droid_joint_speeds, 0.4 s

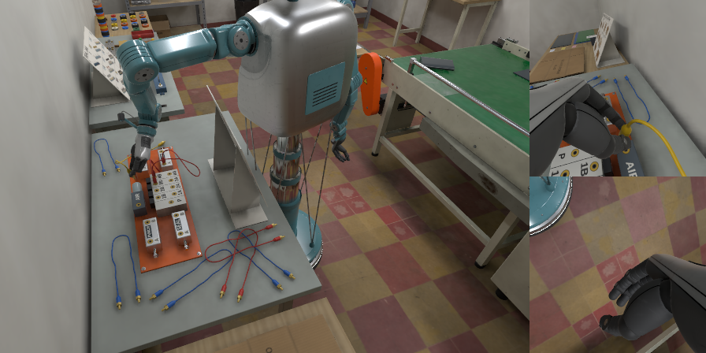R joints -14 15 -3 33 1 -24 2, -21 -415 603, -68 -22 -70, 73 -11 -67, 25, tips 15 27 124, 21 67 125, 4 67 126. L joints -16 95 -42 109 -126 80 38, 112 634 976, 11 54 -83, 98 -21 -1, 2, tips 11 -34 124, 16 -57 125, 7 -45 63. Torso joints 469. Base. Camera -898 860 1795, 58 -47 -67, -62 -78 2

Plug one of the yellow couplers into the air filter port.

[0.00, 0.00, 0.00, 0.00, 0.00, 0.00, 0.00, 0.74, 0.000, 0.000, 0.000, 0.000, 0.000, 0.000, 0.000, 0.000, 0.000, 0.06, -0.65, 0.01, -0.51, -0.40, 0.35, 0.37, 1.00, 0.001, 0.000, 0.000, 0.000, 0.000, 0.000, 0.000, 0.000, 0.003, 0.000, 0.000, 0.000, 0.000]
